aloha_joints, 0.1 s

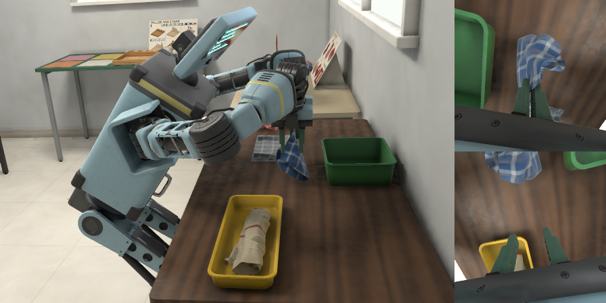R joints 143 50 -85 107 110 -101 -30, 484 -232 165, 0 8 -100, 100 0 0, 40. L joints 139 1 -82 78 102 -99 -11, 493 -69 148, 1 -2 -100, -100 1 -1, 5. Torso joints 274. Base. Camera 477 -1510 645, -13 93 -35, 99 12 -6
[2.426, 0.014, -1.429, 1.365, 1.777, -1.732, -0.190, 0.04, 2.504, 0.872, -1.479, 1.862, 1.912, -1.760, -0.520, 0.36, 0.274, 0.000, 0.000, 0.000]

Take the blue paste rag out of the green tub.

[2.386, 0.033, -1.445, 1.484, 1.763, -1.703, -0.100, 0.04, 2.491, 0.897, -1.479, 1.918, 1.910, -1.743, -0.494, 0.36, 0.274, 0.000, 0.000, 0.000]
